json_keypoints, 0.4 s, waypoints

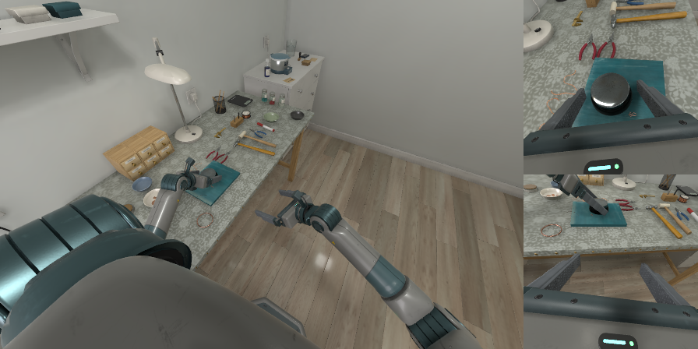R 490 223 87, 20 80 -57, 97 -24 0, 128. L 500 579 34, 72 21 -66, 27 -96 -1, 110. Camera 120 42 734, 56 34 -76, 52 -86 0
{"right": {"points": [466.9, 127.5, 155.5, 418.7, 241.0, 87.4, 562.3, 205.4, 86.9]}, "left": {"points": [412.7, 554.2, 113.1, 517.4, 516.9, 33.8, 481.8, 641.9, 34.6]}}

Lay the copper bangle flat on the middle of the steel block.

{"right": {"points": [467.1, 127.6, 155.7, 418.9, 241.2, 87.5, 562.5, 205.5, 87.1]}, "left": {"points": [394.3, 543.3, 162.7, 499.2, 506.1, 83.8, 463.6, 631.1, 84.5]}}
